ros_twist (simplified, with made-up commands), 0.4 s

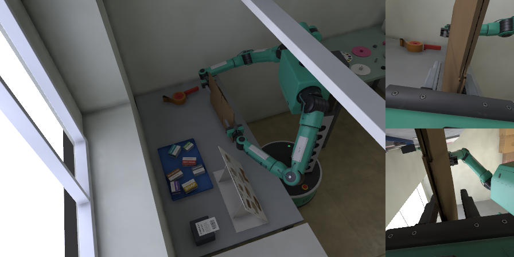R 563 -308 173, -23 97 1, -97 -23 0, 40. L 496 9 170, 21 -98 -1, -98 -21 -1, 33. Base. Camera 737 1328 1635, 0 -66 -75, -99 9 -8

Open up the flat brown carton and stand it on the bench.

right_twist: {linear: {x: -0.006, y: 0.028, z: 0.002}, angular: {x: 0.00, y: 0.00, z: 0.00}}
right_gripper: {position: 0.070}
left_twist: {linear: {x: 0.004, y: -0.018, z: 0.000}, angular: {x: 0.00, y: 0.00, z: 0.00}}
left_gripper: {position: 0.070}
cmd_vel: {linear: {x: 0.000, y: 0.000}, angular: {z: 0.000}}
